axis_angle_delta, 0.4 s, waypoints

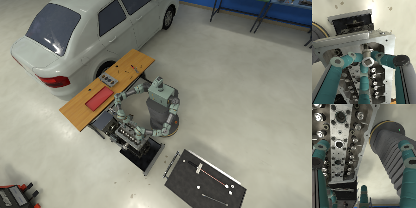R 506 -160 1033, -12 9 -99, -96 26 14, 142, tips 0 -82 147, 71 41 147, -71 41 147. L 605 64 982, 22 0 -98, 92 33 21, 14, tips 0 24 145, 10 -5 145, -9 -5 145. Base. Camera 750 552 2515, -37 -34 -87, -56 82 -9

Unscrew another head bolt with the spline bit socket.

right position: 0.0 0.0 0.0; thumb: 0.0 0.0 0.0; index: -0.1 0.0 0.0
left position: 0.2 -0.2 -0.2; rotation: -0.13 -0.05 0.99 5.7; gripper: 2.6; thumb: 0.0 -3.4 -2.2; index: -2.7 2.6 -2.8; middle: 2.6 2.2 -2.5
base: 0.0 0.0 0.0
